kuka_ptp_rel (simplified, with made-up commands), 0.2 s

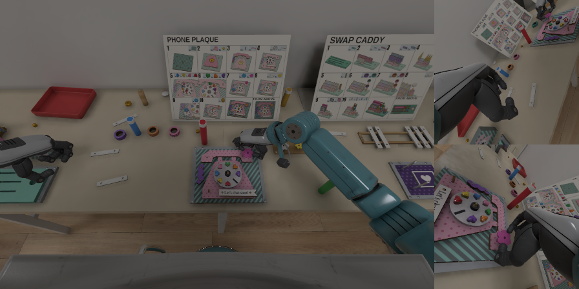R joints 28 26 -37 96 49 -64 -26, 458 -105 818, 1 1 -100, 50 86 1, 18, tips 17 24 107, 17 68 108, 6 45 63. L joints 71 104 -91 128 83 -29 -6, 337 387 953, 0 0 -100, -87 50 -1, 13, tips 17 -27 106, 18 -67 108, 6 -44 74. Torso joints 345. Base. Head 0 57. Camera 125 0 1388, 54 0 -84, 0 -100 0

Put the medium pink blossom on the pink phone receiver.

R: PTP_REL {A1 -0.18, A2 -0.15, A3 -0.13, A4 -0.74, A5 -0.01, A6 0.64, A7 -0.52}
R: GRIP(2.5)
